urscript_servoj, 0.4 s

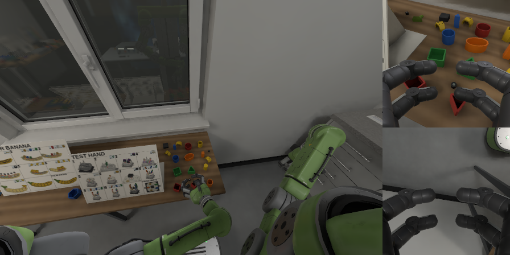R joints 50 -8 73 52 110 160 -45, 362 -530 189, 0 1 -100, -25 97 0, 23, tips 18 -19 131, 18 19 130, -18 19 130, -18 -19 130. L joints -74 -37 74 49 79 117 -32, 375 -28 116, 80 37 -47, 42 -91 -1, 20, tips 19 18 131, 18 -18 130, -18 -18 130, -18 18 130. Torso joints 715. Base. Camera 112 -12 802, 68 -7 -73, -10 -100 0
servoj([0.8676, -0.1377, 1.2737, 0.9047, 1.9189, 2.7869, -0.7784]) # right
rq_move(209) # right
set_thumb([0.018, -0.019, 0.131]) # right
set_index([0.018, 0.019, 0.130]) # right
set_middle([-0.018, 0.019, 0.130]) # right
set_ring([-0.018, -0.019, 0.130]) # right
servoj([-1.2847, -0.6476, 1.2899, 0.8537, 1.3852, 2.0462, -0.5557]) # left
rq_move(214) # left
set_thumb([0.019, 0.018, 0.131]) # left
set_index([0.018, -0.018, 0.130]) # left
set_middle([-0.018, -0.018, 0.130]) # left
set_ring([-0.018, 0.018, 0.130]) # left
set_torso([0.715])
set_base([0.000, 0.000, 0.0000])

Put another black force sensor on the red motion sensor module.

servoj([0.8693, -0.1320, 1.2677, 0.9036, 1.9215, 2.7846, -0.7776]) # right
set_ring([-0.018, -0.020, 0.130]) # right
servoj([-1.2764, -0.6255, 1.2642, 0.8425, 1.3889, 2.0251, -0.5344]) # left
set_index([0.018, -0.019, 0.130]) # left
set_ring([-0.018, 0.019, 0.131]) # left
set_base([0.000, 0.000, -0.0001])
